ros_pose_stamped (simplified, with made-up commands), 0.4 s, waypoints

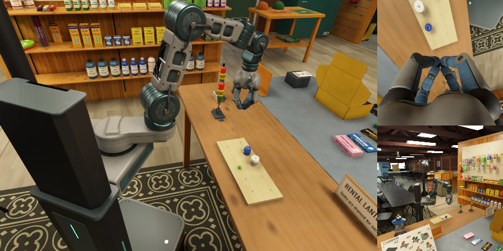R 392 -405 1006, 0 0 -100, 54 84 0, 9, tips 0 -14 157, 14 0 157, 0 15 157, -14 0 157. Base. Camera -453 -452 1505, 76 25 -60, 33 -94 2
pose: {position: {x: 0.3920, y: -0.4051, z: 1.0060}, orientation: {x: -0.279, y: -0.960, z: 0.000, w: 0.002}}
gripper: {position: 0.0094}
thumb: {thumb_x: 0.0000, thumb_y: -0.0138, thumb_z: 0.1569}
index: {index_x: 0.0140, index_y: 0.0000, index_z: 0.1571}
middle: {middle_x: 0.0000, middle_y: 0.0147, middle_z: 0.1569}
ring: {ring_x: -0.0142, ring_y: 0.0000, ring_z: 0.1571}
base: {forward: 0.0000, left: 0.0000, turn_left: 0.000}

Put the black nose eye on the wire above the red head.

pose: {position: {x: 0.5146, y: -0.3292, z: 1.0286}, orientation: {x: -0.092, y: -0.996, z: 0.001, w: -0.001}}
gripper: {position: 0.0000}
thumb: {thumb_x: 0.0000, thumb_y: -0.0084, thumb_z: 0.1542}
index: {index_x: 0.0047, index_y: 0.0000, index_z: 0.1522}
middle: {middle_x: 0.0000, middle_y: 0.0065, middle_z: 0.1531}
ring: {ring_x: -0.0054, ring_y: 0.0000, ring_z: 0.1530}
